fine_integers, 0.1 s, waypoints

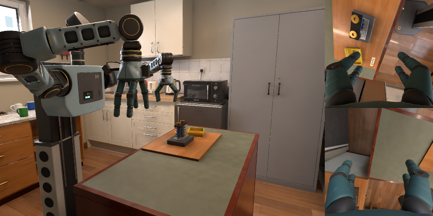R 480 -338 1145, 0 0 -100, 0 100 0, 112, tips 19 -66 131, 19 66 131, -19 66 131, -19 -66 131. L 432 240 1093, 2 0 -100, -100 -6 -2, 80, tips 19 48 131, 19 -48 131, -19 -47 131, -19 47 131. Base. Camera 730 -905 1253, -27 95 -18, 96 27 -1
48026,-33755,114490,5,-31400,-21,11170,1858,-6586,13115,1857,6570,13121,-1857,6570,13121,-1857,-6570,13121,43218,24000,109304,-22783,21439,-229,7964,1868,4816,13106,1857,-4768,13096,-1857,-4726,13105,-1857,4727,13131,0,0,0

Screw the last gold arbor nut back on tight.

48077,-33831,114453,-1,-31411,-14,11170,1858,-6583,13116,1857,6567,13122,-1857,6567,13122,-1857,-6567,13122,42153,24303,109653,-22980,21381,-37,8006,1868,4834,13104,1857,-4865,13152,-1857,-4693,13161,-1857,4800,13135,18,-24,-1
